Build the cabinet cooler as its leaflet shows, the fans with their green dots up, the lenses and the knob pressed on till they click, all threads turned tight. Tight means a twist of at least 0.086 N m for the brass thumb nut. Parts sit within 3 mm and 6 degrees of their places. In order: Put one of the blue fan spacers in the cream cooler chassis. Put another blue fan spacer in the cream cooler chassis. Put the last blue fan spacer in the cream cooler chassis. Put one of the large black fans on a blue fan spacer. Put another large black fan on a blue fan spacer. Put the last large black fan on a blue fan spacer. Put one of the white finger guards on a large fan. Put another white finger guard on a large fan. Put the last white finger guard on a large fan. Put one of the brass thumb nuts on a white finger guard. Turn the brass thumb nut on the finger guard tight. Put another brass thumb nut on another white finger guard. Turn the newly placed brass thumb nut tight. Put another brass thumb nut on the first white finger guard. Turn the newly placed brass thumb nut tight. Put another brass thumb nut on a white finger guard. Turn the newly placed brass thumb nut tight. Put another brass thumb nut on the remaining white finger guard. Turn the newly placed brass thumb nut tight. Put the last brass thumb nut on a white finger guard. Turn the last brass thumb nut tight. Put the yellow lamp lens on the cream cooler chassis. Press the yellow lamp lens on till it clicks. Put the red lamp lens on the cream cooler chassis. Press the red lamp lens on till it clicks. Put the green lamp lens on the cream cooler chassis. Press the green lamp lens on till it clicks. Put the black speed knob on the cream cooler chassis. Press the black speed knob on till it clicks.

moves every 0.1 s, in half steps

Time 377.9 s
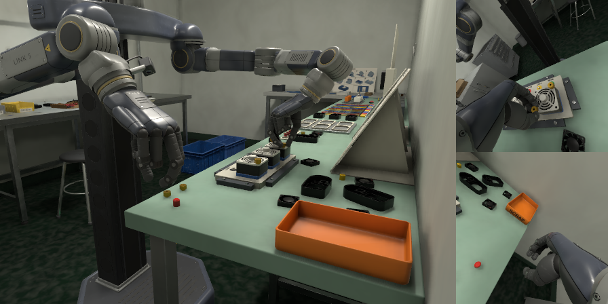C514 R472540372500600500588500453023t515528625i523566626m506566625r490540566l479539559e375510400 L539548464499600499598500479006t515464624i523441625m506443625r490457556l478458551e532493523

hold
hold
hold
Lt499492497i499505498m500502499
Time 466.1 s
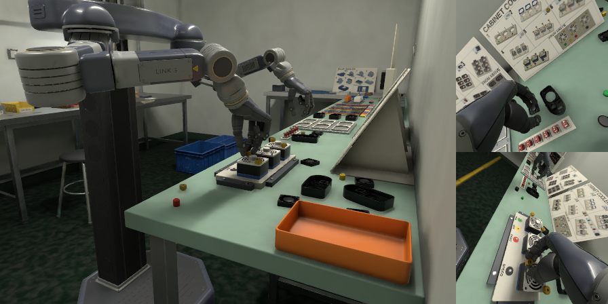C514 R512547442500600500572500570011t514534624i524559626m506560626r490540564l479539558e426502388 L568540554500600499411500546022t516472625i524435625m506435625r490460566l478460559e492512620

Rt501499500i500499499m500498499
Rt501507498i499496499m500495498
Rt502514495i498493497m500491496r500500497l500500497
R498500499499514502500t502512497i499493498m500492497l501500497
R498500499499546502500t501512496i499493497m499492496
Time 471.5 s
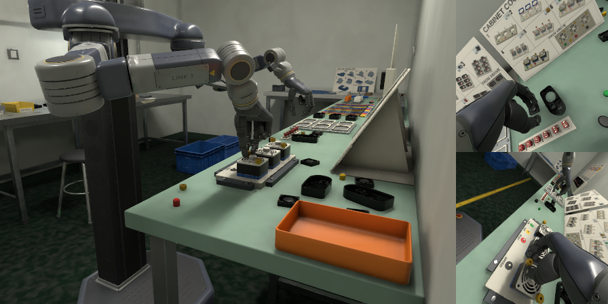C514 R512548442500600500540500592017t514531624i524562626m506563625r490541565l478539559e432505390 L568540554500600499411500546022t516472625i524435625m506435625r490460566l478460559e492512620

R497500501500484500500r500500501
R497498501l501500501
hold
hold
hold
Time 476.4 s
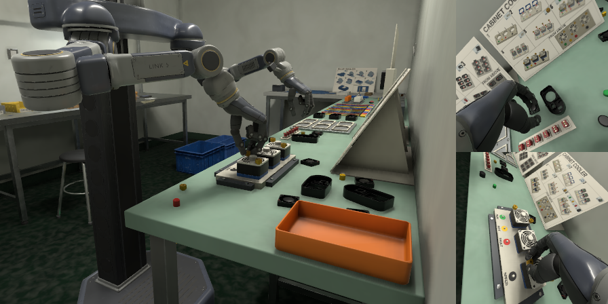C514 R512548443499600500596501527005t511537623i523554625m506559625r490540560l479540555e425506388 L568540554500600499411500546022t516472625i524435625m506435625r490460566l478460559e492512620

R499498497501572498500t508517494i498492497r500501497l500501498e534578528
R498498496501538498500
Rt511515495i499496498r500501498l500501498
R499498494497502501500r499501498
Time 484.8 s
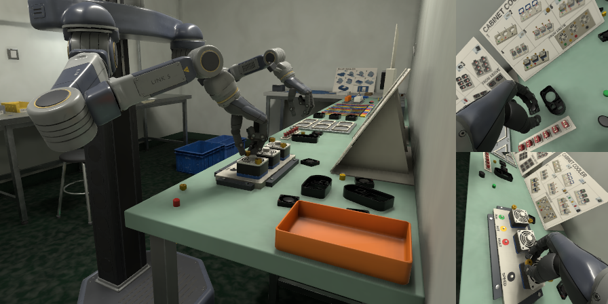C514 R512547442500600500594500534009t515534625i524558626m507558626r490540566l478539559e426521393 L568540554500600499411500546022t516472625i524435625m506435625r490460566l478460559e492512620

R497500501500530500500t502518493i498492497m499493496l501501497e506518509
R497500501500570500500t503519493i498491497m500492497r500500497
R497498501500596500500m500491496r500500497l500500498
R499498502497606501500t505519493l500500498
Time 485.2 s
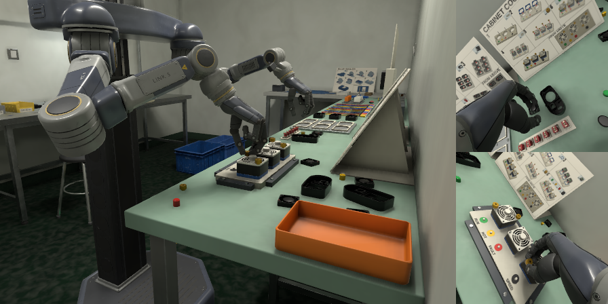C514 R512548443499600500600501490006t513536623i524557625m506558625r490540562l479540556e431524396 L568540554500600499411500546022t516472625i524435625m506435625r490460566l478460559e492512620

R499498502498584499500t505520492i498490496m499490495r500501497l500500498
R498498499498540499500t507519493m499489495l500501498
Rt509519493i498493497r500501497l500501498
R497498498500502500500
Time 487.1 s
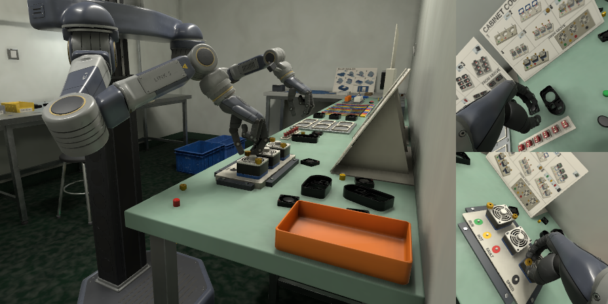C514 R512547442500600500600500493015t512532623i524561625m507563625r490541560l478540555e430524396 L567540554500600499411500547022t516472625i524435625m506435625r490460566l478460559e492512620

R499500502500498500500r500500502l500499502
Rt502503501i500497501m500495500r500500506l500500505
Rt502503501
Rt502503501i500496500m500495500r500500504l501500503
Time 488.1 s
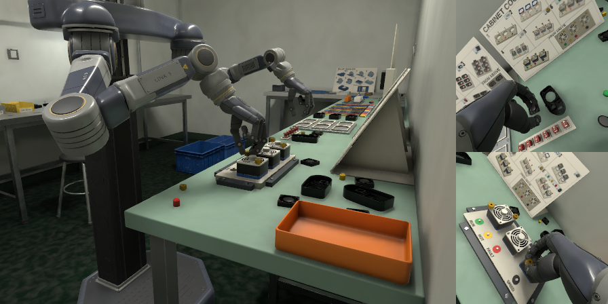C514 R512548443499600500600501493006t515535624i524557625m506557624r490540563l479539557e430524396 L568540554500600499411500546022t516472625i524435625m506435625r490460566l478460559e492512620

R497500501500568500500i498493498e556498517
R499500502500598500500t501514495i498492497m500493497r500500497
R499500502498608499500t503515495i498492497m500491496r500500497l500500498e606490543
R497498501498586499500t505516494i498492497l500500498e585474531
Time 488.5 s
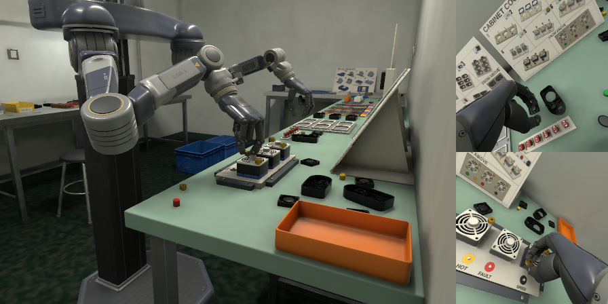C514 R512548443500600500576500434005t509537623i524555624m507559626r490540560l479540554e447523402 L568540554500600499411500546022t516472625i524435625m506435625r490460566l478460559e492512620

R497498498497542501500t508516495i498494498m499488495r500501497l500500498
Rt508516495i498494498m499489495l500501498
Rt507513496m499493497
Rt507512496r499501499
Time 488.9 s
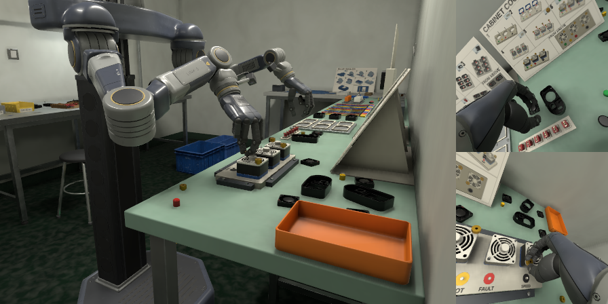C514 R512548443500600499562499422002t509538623i524554625m506558625r490541557l479541551e452521404 L568540554500600499411500546022t516472625i524435625m506435625r490460566l478460559e492512620

Rt504506498i499497499m500496498r500501500
Rt500501500i500499500m500499500r500500501l500499501
Rt501500500i500500499m500501500
R496500499t501499500i499501499m500502500r500499500
Rt501498499i499502499m500504499
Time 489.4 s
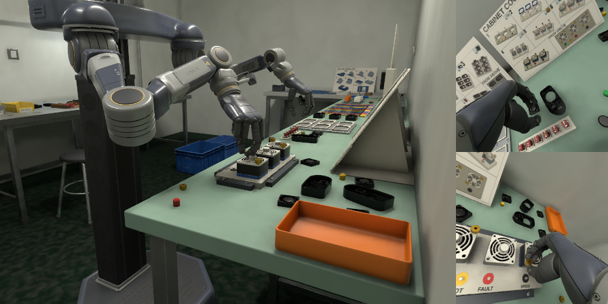C514 R512548443499600499562500422008t509536623i524558625m506560626r491541557l478540552e452521404 L568540554500600499411500547022t516472625i524435625m506435625r490460566l478460559e492512620

Ri499503500r500499500
Rt502498500i500503500m500503500r500500502l501500502
Rt503498501r500500504l501500503
R497490498501496498500t504495501i500505500m500504500r500500505l501499505e499486494
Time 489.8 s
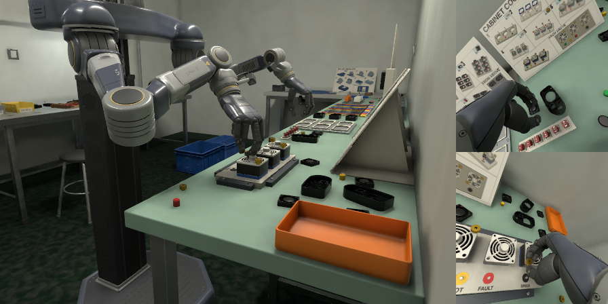C514 R512547443499600499563500422014t511533623i524561625m506563625r491540560l478540555e452521404 L568540554500600499411500546022t516472625i524435625m506435625r490460566l478460559e492512620

R495472497501488498500t504495501r499500505l501499504e495464479
R487464491500478500500i500504501r499500504l500500504e481450468
R474470482500470500500l500500502e453452456
R463480473502468501500r500500502e428468453
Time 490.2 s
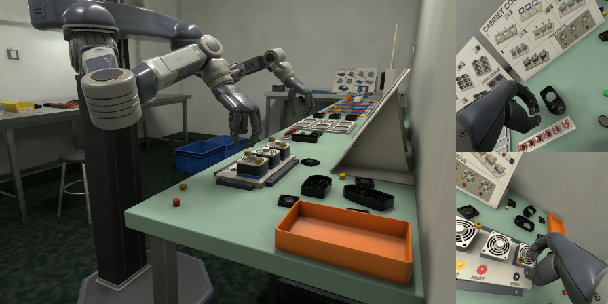C514 R508541440500600499576500435022t514529624i524566626m506566625r490540565l479539559e447512397 L568540554500600499411500547022t516472625i524435625m506435625r490460566l478460559e492512620

R458488469502466501500e413488460
R457494471502464501500
R457498471500466500500
R460498470501466498500
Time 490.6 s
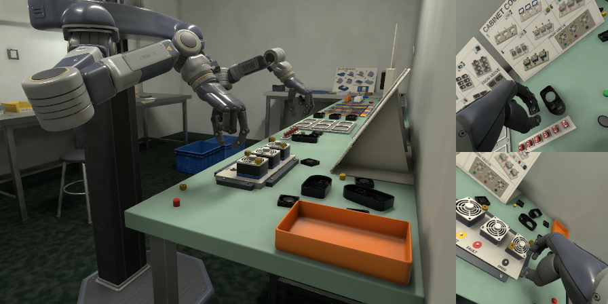C514 R499540433499600499590500457022t514528624i524566626m506566625r490540566l479539559e427511390 L568540554500600499411500546022t516472625i524435625m506435625r490460566l478460559e492512620

R460498470503466499500e401528500
R458498469500466500500
R458500469500464500500
R457500471500464500500
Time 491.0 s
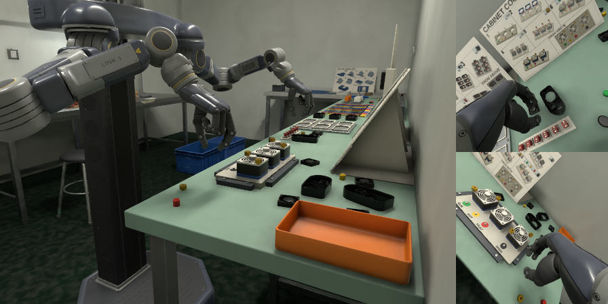C514 R490540427499600500598501483022t514528624i524566626m506566625r490540566l479539559e405516391 L568540554500600499411500547022t516472625i524435625m506435625r490460566l478460559e492512620

R458500469500466500500
R460502470500466500500
R460506470500466500500
R460512473500464500500
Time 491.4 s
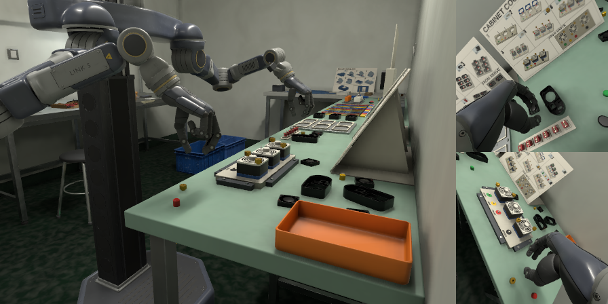C514 R482541420500600500600500509022t514528624i524566626m506566625r490540566l479539559e388519397 L568540554500600499411500547022t516472625i524435625m506435625r490460566l478460559e492512620

R462518474500464500500
R469528479500466500500e467512524
R477538484500466500500
R485534490500472500500
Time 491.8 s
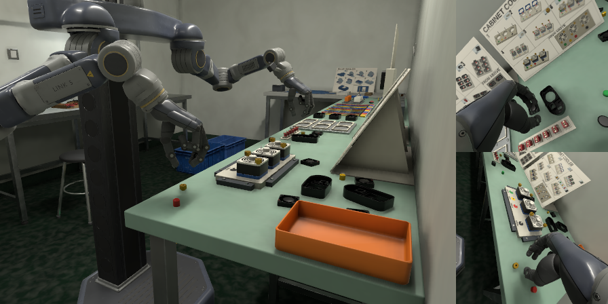C514 R476547416500600500595500531022t514528624i524566626m506566625r490540566l479539559e380523403 L568540554500600499411500547022t516472625i524435625m506435625r490460566l478460559e492512620

R493518496500484500500
R497508501499492502500
hold
hold
hold
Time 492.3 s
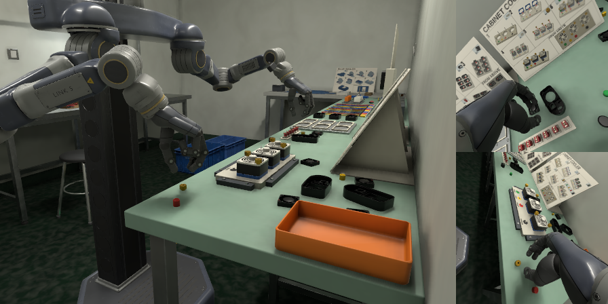C514 R475550416499600500592501539022t514528624i524566626m506566625r490540566l479539559e381524403 L568540554500600499411500546022t516472625i524435625m506435625r490460566l478460559e492512620

R494518508
R490536518501502498500
R493542514
R496538507
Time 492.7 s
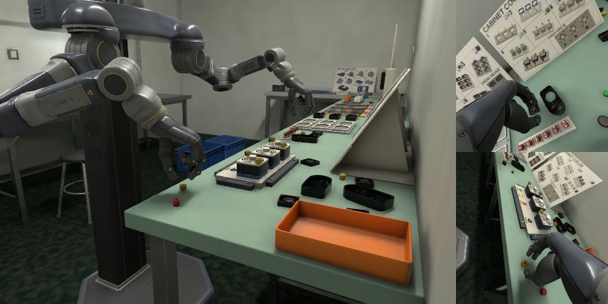C514 R474556418500600500592500538022t514528624i524566626m506566625r490540566l479539559e378529407 L568540554500600499411500547022t516472625i524435625m506435625r490460566l478460559e492512620

R497530501
R499520502
R499510502
hold
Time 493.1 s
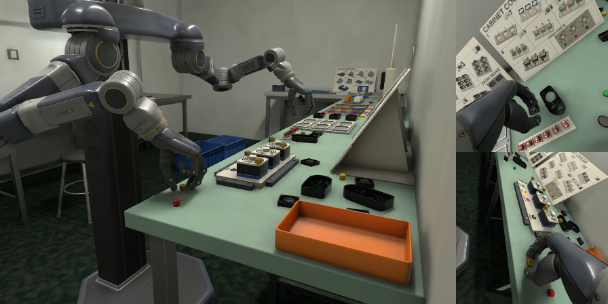C514 R474561418500600500592500538022t514528624i524566626m506566625r490540566l479539559e378532410 L568540554500600499411500546022t516472625i524435625m506435625r490460566l478460559e492512620

hold
Rt501504501i500494500m500496501
hold
Rt501504500i500493499m500496500
Rt500506500i499494500m500494500
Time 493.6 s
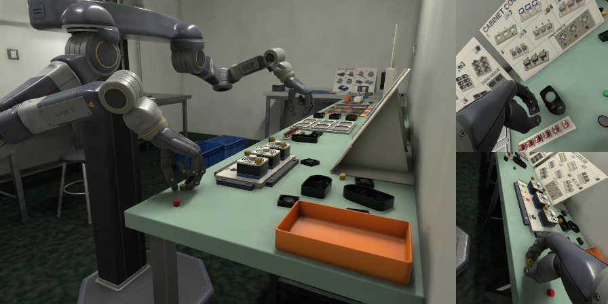C514 R474561418500600500592500538015t515531625i524560626m506562626r490540566l479539559e378531410 L568540554500600499411500546022t516472625i524435625m506435625r490460566l478460559e492512620

Rt500503500i499499500m500499500
Rt501507498i499497499m500497499
Rt501513496i499494498m500495498r500500497l500500498
Rt501515495i499492498m500493497l501500497
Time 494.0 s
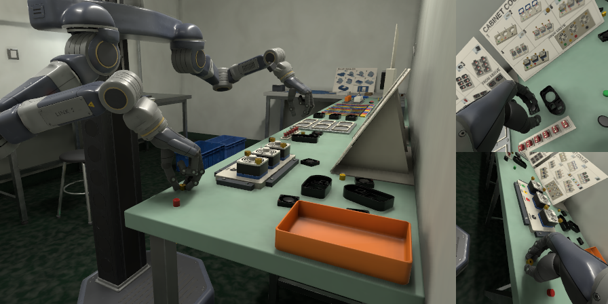C514 R474561418500600500592500538008t515535624i523558625m506560625r490540565l479539559e378531410 L568540554500600499411500546022t516472625i524435625m506435625r490460566l478460559e492512620

Ri499492498m499493497r500500497
Rm499493497r500500497l501501497
hold
Rr500500497l500500498
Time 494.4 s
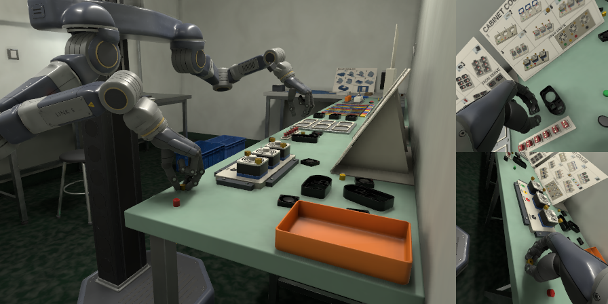C514 R474561418500600500592500538006t515536624i524556626m506558625r490540561l479540555e378532410 L568540554500600499411500546022t516472625i524435625m506435625r490460566l478460559e492512620

Rr500501497l500500498
R498486499500498500500e500486490
R498462499500496500500r500501497l500501498
R502442501500490500500
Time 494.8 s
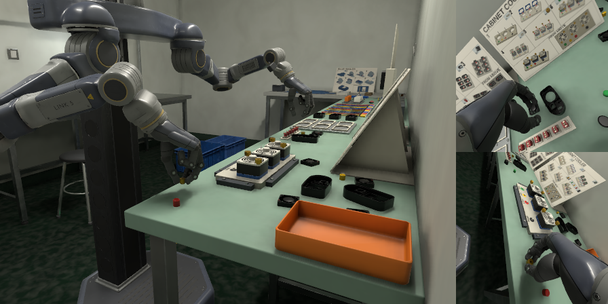C514 R474556418500600500591500541006t515536624i524556625m506558625r490541558l479540552e378529408 L568540554500600499411500546022t516472625i524435625m506435625r490460566l478460559e492512620

R508430506500482500500
R523432513500476500500r499501499l500501499
R543442522500474500500
R561460532500472500500e586460447
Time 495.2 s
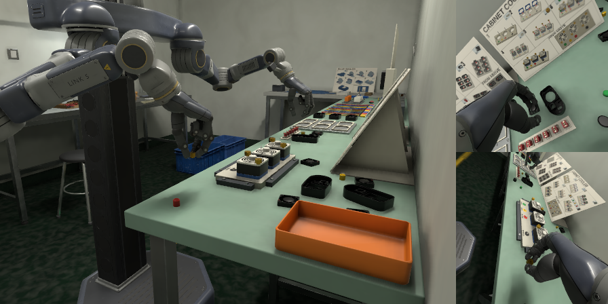C514 R482542422500600500582500557006t515536624i524556625m506558625r490542556l478541551e389521397 L568540554500600499411500546022t516472625i524435625m506435625r490460566l478460559e492512620

R575478539500470500500e600466456
R585490543500470500500e611476469
R586496544501470498500e613482483
R583498545501470498500e611484493
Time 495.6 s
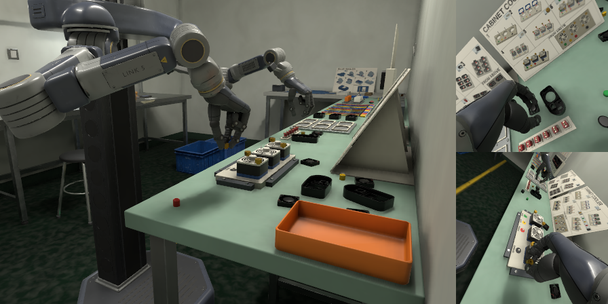C514 R501540431499600500567500574006t515536624i524556625m506558625r490542556l478541551e413514390 L568540554500600500411500546022t516472625i524435625m506435625r490460566l478460559e492512620

R583498545499470497500e611484503
R585500543499470497500e612482513
R585502543501468498500
R575508539501472498500
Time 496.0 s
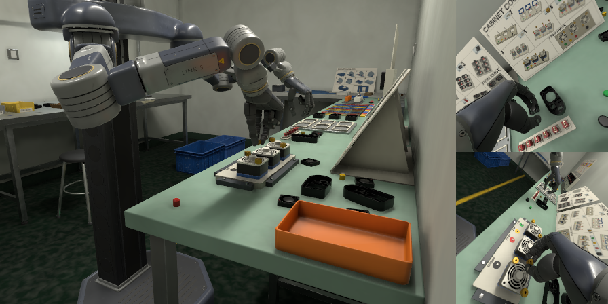C514 R520540441499600501547500588006t515536624i524556625m506558625r490542556l478541551e438510393 L568540554500600499411500546022t516472625i524435625m506435625r490460566l478460559e492512620

R560518533498476499500t502512496i498493497m500495498r500501499
R539520521498482499500
R516514508
R502508501501496498500
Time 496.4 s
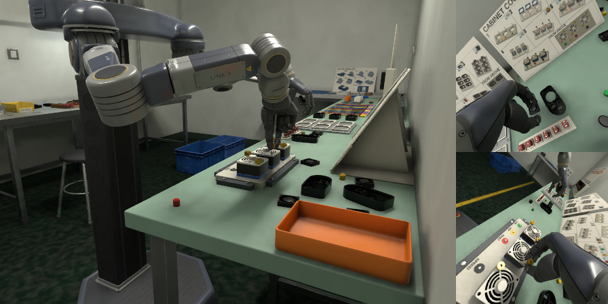C514 R527544445499600500537500593006t515536624i523556625m506558625r490543556l478541551e450510398 L568540554500600499411500546022t516472625i524435625m506435625r490460566l478460559e492512620

R498504499
R498502499
hold
hold
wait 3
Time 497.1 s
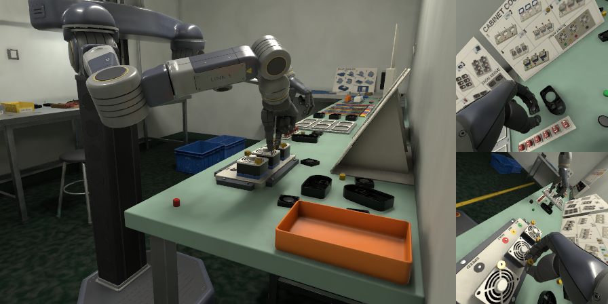C514 R527545445500600500536500593006t515536624i523556625m506558625r490543556l478541551e450511398 L568540554500600499411500546022t516472625i524435625m506435625r490460566l478460559e492512620

R497498498
hold
hold
hold
R497504501498500499500
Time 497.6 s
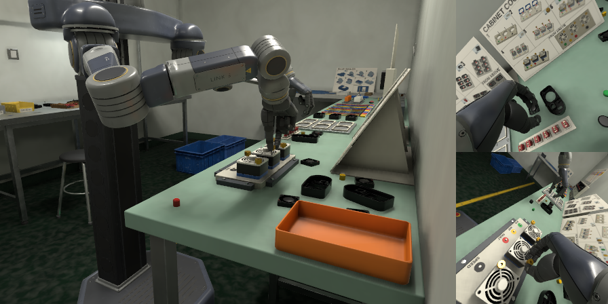C514 R527545445500600500536500593006t515536624i523556625m506558625r490543556l478541551e449511398 L568540554500600499411500546022t516472625i524435625m506435625r490460566l478460559e492512620

R497510501
R497512501
R498510499
hold
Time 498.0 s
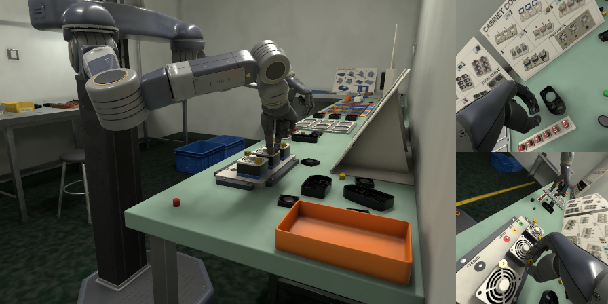C514 R527547445500600500536500593006t515536624i523556625m506558625r490543556l478541551e449512398 L568540554500600499411500546022t516472625i524435625m506435625r490460566l478460559e492512620

hold
hold
R497500498500542500500e470498484
R497500498500584500500t500512496i499492497m500494497
R497500498501594498500t500511497m500495498
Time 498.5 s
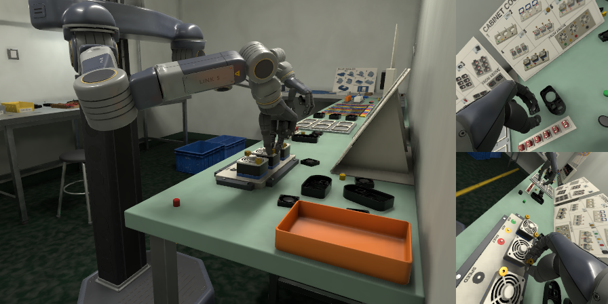C514 R527547445500600499563501578006t515536624i524557625m506559625r490543556l478541551e443512395 L568540554500600499411500547022t516472625i524435625m506435625r490460566l478460559e492512620

R498500499501592498500t501512496m500494497
R498500499500590500500m500493497e489498495
R498500499498588499500i498492497
R498500499498588499500
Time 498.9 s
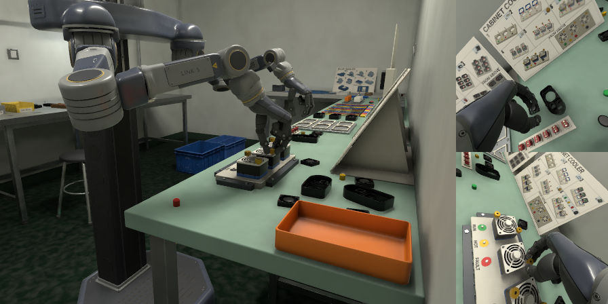C514 R527547445500600499598500520006t514536624i524556625m506559625r490543556l478541551e440512394 L568540554500600499411500546022t516472625i524435625m506435625r490460566l478460559e492512620

R498500499500594500500
R500500500500600500500e570496533
R501500498500606500500
R499500497500608500500e589500561
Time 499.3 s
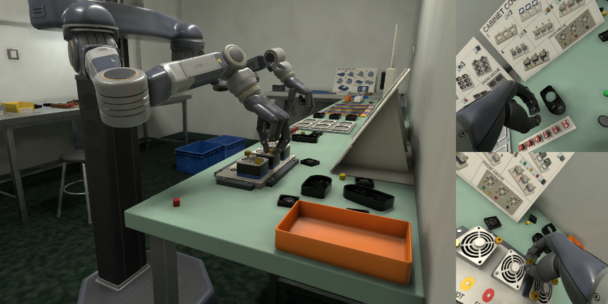C514 R528547445500600500585500448006t514535624i524555625m507558625r490543556l478541551e454512401 L568540554500600499411500546022t516472625i524435625m506435625r490460566l478460559e492512620

R498500499500610500500e589486565
R498500499500608500500e584454562
R496500499498576499500e555450540
R496498499498532499500
